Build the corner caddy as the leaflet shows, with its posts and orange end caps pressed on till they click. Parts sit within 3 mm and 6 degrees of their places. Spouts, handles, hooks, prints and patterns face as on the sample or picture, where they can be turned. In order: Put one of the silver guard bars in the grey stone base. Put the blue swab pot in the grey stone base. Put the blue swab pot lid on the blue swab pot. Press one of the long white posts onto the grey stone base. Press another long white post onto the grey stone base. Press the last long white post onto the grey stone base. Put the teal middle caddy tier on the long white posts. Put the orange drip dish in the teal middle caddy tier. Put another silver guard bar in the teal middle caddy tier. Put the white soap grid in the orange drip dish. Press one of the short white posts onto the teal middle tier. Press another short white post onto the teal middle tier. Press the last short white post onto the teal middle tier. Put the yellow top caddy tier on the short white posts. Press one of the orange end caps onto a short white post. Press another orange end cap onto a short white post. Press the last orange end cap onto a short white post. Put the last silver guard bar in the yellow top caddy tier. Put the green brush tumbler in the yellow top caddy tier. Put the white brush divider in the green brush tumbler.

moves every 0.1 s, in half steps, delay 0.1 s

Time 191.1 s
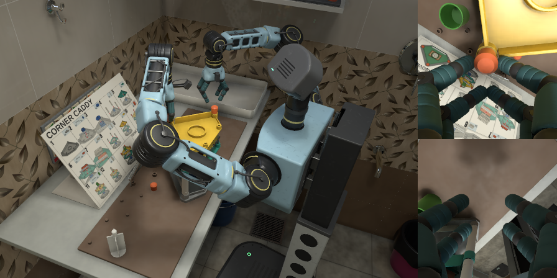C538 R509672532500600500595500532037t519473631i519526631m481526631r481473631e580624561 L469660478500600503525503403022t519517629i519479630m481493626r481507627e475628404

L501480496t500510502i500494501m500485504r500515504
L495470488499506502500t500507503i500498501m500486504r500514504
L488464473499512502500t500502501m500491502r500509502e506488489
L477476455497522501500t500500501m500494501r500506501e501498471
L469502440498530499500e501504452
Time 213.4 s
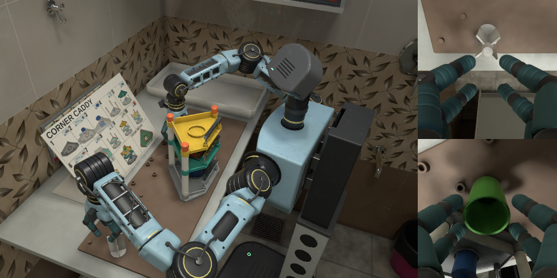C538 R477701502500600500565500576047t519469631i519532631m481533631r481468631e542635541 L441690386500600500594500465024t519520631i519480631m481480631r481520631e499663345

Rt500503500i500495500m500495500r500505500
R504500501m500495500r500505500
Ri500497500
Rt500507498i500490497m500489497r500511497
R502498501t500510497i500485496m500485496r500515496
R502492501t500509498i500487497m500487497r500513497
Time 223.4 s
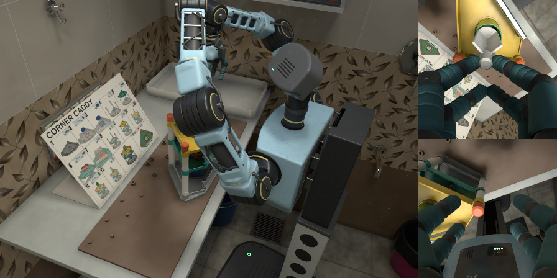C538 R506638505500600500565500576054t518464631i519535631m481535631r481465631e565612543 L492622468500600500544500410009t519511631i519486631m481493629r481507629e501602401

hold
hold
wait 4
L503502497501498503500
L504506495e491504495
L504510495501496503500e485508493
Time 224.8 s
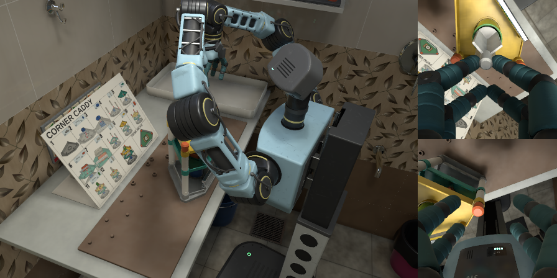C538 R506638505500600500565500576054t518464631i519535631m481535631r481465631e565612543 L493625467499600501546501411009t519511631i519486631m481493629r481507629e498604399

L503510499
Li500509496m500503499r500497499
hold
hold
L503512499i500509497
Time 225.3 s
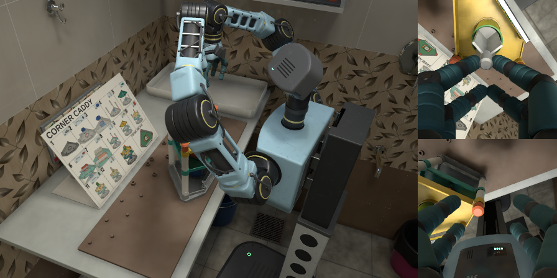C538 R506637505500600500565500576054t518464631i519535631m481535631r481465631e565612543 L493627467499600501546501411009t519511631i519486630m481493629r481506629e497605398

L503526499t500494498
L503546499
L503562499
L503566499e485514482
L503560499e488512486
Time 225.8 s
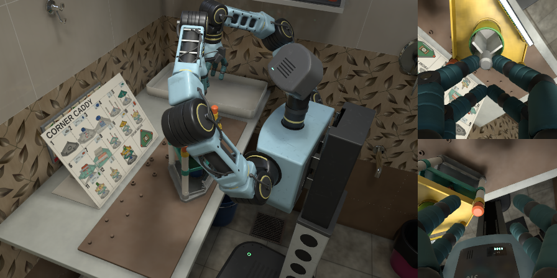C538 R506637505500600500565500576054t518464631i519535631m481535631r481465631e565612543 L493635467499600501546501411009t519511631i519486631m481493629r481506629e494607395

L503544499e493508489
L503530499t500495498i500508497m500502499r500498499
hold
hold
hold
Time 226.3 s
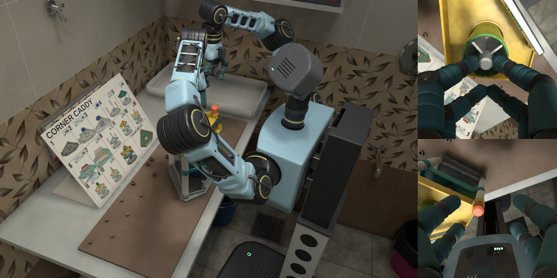C538 R506637505500600500565500576054t518464631i519535631m481535631r481465631e565612543 L493644467499600501546501411009t519511631i519486631m481493629r481507629e493608393

Lt500497499i500506498m500501500
L504498501t500499500i500502500r500499500
L504496501t500501500i500499500m500499500r500501500
L503494499t500503500i500497500m500497500r500504500
L503490499t500505500i500495500m500495500r500506500
L501482496t500510500i500491500m500489501r500511501
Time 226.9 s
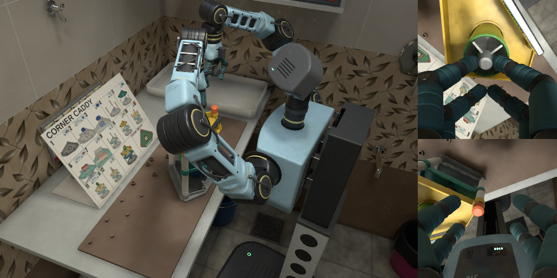C538 R506638505500600500565500576054t518464631i519535631m481535631r481465631e565612543 L493644467499600501546501411013t519513631i519483631m481491629r481508629e493608393

L498472487t500508500i500494500m500489501r500510502
L494462473i500498500r500509502
L485458447m500495501
L477458421e504512449
L468464397e502522429
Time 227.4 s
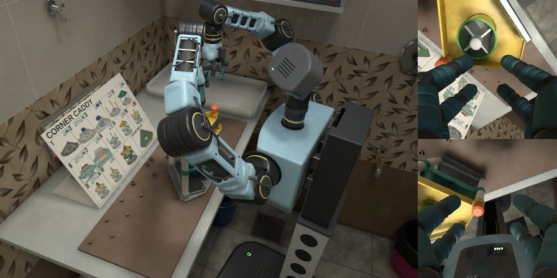C538 R506638505500600500565500576054t518464631i519535631m481535631r481465631e565612543 L491637461499600501545502411027t519522631i519478631m481480630r481520631e493609391

L462470383r500501500e502532421
L463480385m500499500e510530423
L469488400e526518431
L480496426e531508449
L488500452e526504466
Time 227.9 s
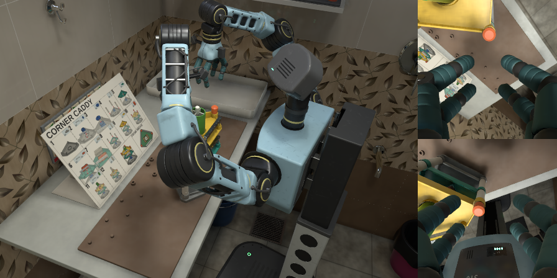C538 R506637505500600500565500576054t518464631i519535631m481535631r481465631e565612543 L482632438499600502545502411027t519522631i519478631m481479631r481521631e495614374

L495502475e514502483
L499502491497500501500
hold
hold
hold
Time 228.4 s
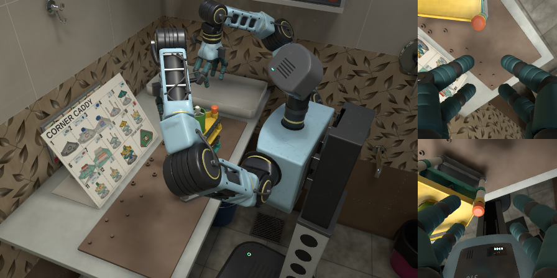C538 R506638505500600500565500576054t518464631i519535631m481535631r481465631e565612543 L481632434499600501545501411027t519522631i519478631m481479631r481521631e499615369

hold
hold
hold
L504498501
hold
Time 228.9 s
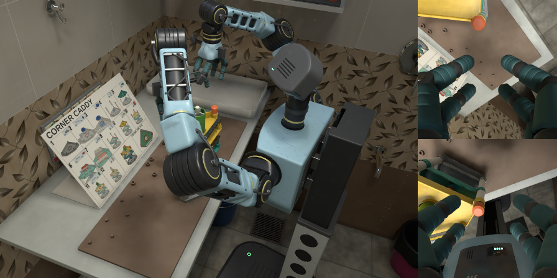C538 R506637505500600500565500576054t518464631i519535631m481535631r481465631e565612543 L481632434499600501545501411027t519522631i519478631m481479631r481521631e499615369

hold
hold
hold
hold
hold
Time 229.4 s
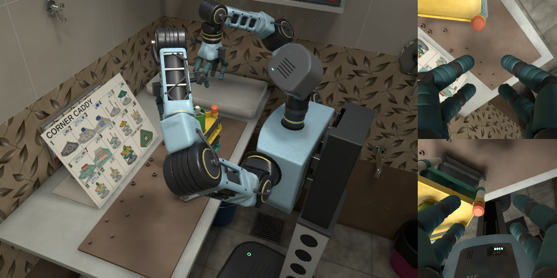C538 R506637505500600500565500576054t518464631i519535631m481535631r481465631e565612543 L481632434499600500545501411027t519522631i519478631m481479631r481521631e499615369

done
